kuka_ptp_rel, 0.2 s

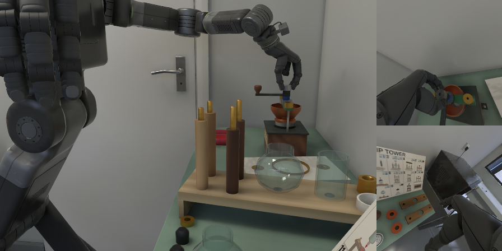R joints 118 102 -98 132 -120 105 -101, 288 -501 348, 0 0 -100, 50 -87 0, 96, tips 15 -12 123, 21 106 124, 4 106 125, -13 107 122, -28 104 102. L joints 79 44 -83 88 46 -80 78, 587 279 224, 0 0 -100, -86 -50 0, 20, tips 16 -30 124, 24 -64 125, 6 -65 125, -10 -42 57, -22 -42 51. Torso joints 372. Base. Camera 440 -759 377, -15 95 -26, 99 15 -3

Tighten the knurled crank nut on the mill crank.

L: PTP_REL {A1 -0.07, A2 1.50, A3 0.12, A4 0.77, A5 1.03, A6 3.28, A7 -4.84}
L: GRIP(4.7)
L: SET_thumb({thumb_x -0.3, thumb_y -0.8, thumb_z -1.0})
L: SET_index({index_x -0.2, index_y -0.9, index_z 0.7})
L: SET_middle({middle_x 0.0, middle_y -0.3, middle_z 0.0})
L: SET_ring({ring_x -0.9, ring_y -0.4, ring_z -0.7})
